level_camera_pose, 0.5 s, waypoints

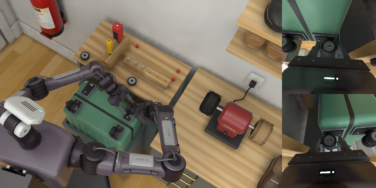R 22 1624 635, -53 78 33, -53 0 -85, 62. L -17 1623 658, 53 78 -33, 53 0 85, 62. Base. Camera 2448, 3 91 41, 100 -3 0
R505906409447578533447500415062 L496906415553578467553500585062 B500500500

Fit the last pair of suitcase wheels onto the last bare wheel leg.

R508899408450580534450506414062 L491897418552580470555496584062
